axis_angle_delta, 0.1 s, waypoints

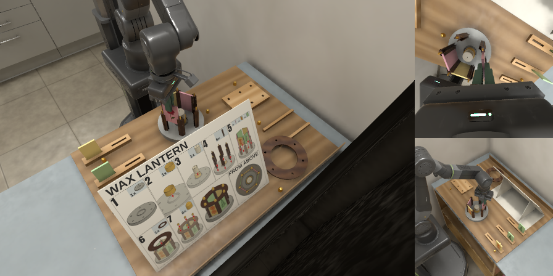R 466 -111 171, 0 0 -100, 50 -87 0, 4. Base. Camera 944 -339 760, -44 35 -83, 61 79 1

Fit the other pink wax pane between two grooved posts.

position: 0.1 0.0 -1.7; rotation: -0.26 -0.96 -0.11 0.1; gripper: 0.0
base: 0.0 0.0 0.0
